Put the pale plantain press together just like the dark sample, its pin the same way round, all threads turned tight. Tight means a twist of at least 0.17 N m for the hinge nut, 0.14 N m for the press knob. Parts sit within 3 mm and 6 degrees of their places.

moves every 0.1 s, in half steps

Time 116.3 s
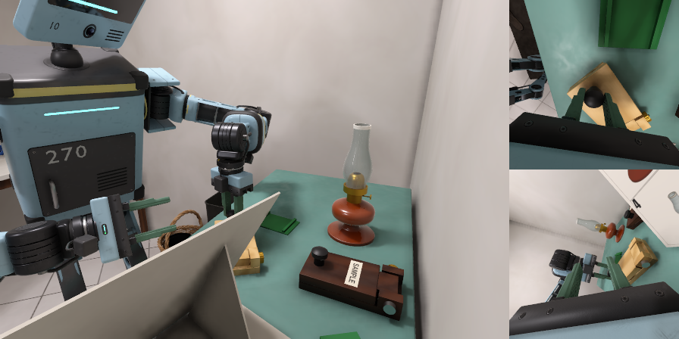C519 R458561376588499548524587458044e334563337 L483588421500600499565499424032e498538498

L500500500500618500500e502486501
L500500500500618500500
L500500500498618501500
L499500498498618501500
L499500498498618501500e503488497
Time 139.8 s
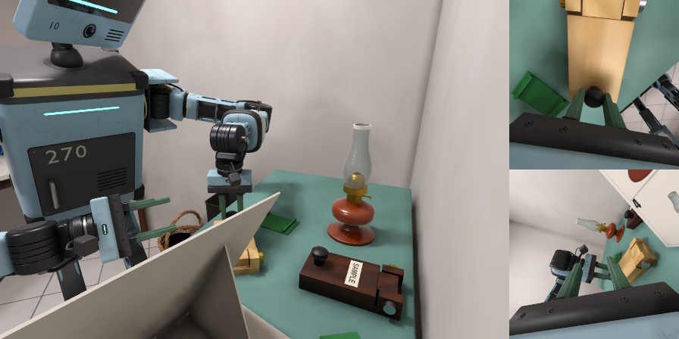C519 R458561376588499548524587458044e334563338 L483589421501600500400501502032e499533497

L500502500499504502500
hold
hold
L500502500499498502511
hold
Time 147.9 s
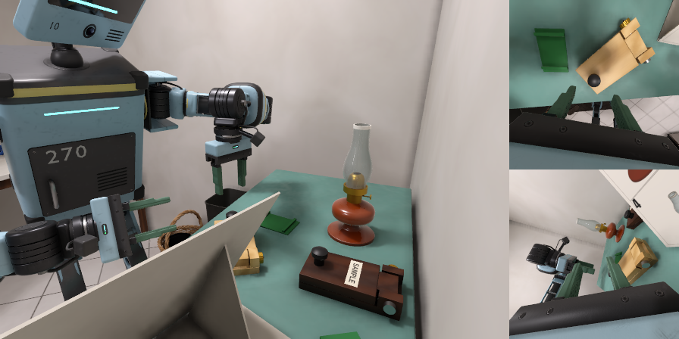C519 R458561376588499548524587458044e334563337 L483568421500600500429500429065e500526496

hold
hold
hold
hold
hold
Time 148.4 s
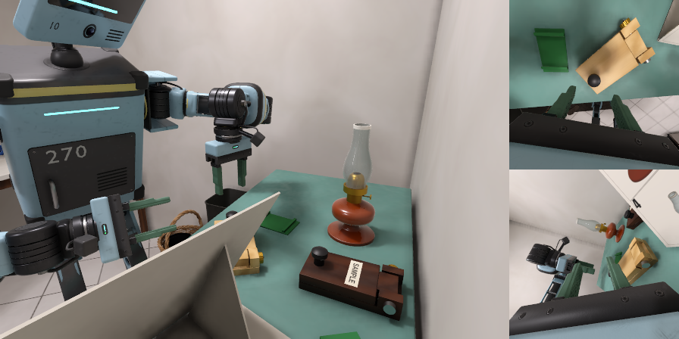C519 R458561376588499548524587458044e334563337 L483568421500600500429500429065e500526496

done
